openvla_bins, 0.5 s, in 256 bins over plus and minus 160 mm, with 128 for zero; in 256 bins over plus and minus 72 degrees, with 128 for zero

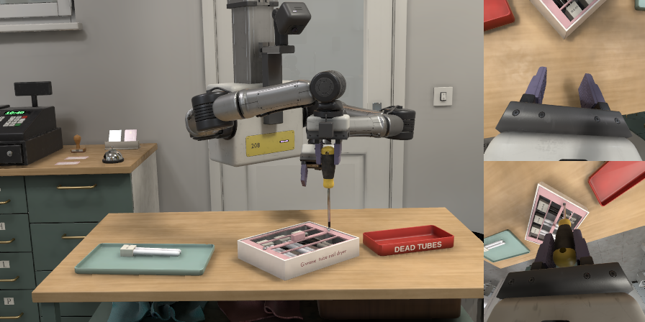R 209 -6 1378, 3 98 19, 96 3 -29, 31. L 206 54 1594, -16 87 -46, -96 -3 28, 56. Base. Camera 496, -3 -98 -19

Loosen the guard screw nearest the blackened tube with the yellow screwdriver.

128 128 130 131 228 147 58 128 128 128 128 128 128 153 128 128 128
